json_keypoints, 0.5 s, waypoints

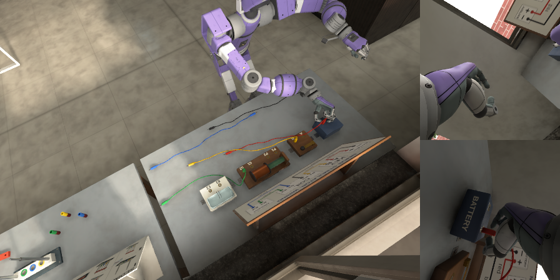R 705 86 79, 73 -51 -46, 56 83 -2, 14, tips 16 27 107, 17 67 108, 7 44 67, -10 42 59. L 553 370 245, 50 40 -77, -87 16 -47, 14, tips 17 -27 107, 18 -67 108, 6 -44 74, -10 -40 66. Base. Camera 1036 -616 1158, -45 12 -88, 46 88 -12
{"right": {"points": [617.1, 146.8, 133.9, 695.3, 72.1, 79.2, 714.2, 99.9, 78.6], "thumb": [16.3, 26.7, 106.5], "index": [17.5, 66.8, 107.5], "middle": [6.7, 43.7, 67.3], "ring": [-9.9, 42.2, 59.5]}, "left": {"points": [493.2, 321.8, 337.4, 538.3, 372.4, 236.9, 567.3, 366.9, 252.8], "thumb": [17.3, -26.6, 106.5], "index": [17.7, -66.7, 107.8], "middle": [6.0, -43.6, 74.1], "ring": [-9.6, -40.4, 66.2]}, "base": [0.0, 0.0, 0.000]}

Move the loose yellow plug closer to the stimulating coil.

{"right": {"points": [610.8, 151.0, 137.8, 688.8, 76.1, 82.9, 708.0, 104.4, 82.3], "thumb": [17.3, 26.4, 106.4], "index": [17.3, 67.7, 107.5], "middle": [6.5, 43.9, 73.9], "ring": [-9.9, 40.9, 65.4]}, "left": {"points": [492.5, 321.7, 337.1, 537.5, 372.3, 236.7, 566.5, 366.8, 252.5], "thumb": [17.3, -26.5, 106.6], "index": [17.7, -66.8, 107.8], "middle": [6.0, -43.8, 73.7], "ring": [-9.5, -40.3, 65.5]}}
